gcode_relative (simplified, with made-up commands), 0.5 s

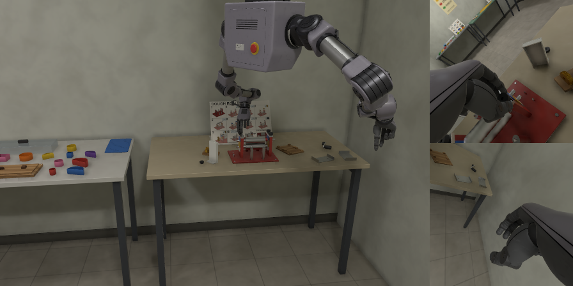R 321 -386 312, 0 0 -100, 94 34 0, 36, tips 15 21 125, 23 72 126, 5 72 125, -11 40 66, -27 38 59. L 303 459 162, 0 -1 -100, 75 66 -1, 15, tips 21 -33 123, 22 -65 125, 5 -62 124, -12 -43 56, -28 -40 51. Base. Camera -1059 -1083 822, 57 75 -34, 80 -60 0

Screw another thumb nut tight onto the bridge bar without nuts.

T2 G91 G1 X0.0 Y0.0 Z0.0 A0.0 B0.0 C0.0 S19.0
T2 M100 (thumb) 6.3 29.7 12.5
T2 M100 (index) 1.7 -20.5 6.5
T2 M100 (middle) 0.0 -15.0 6.6
T2 M100 (ring) -0.1 2.0 0.4
T2 M100 (little) -0.2 1.1 1.2
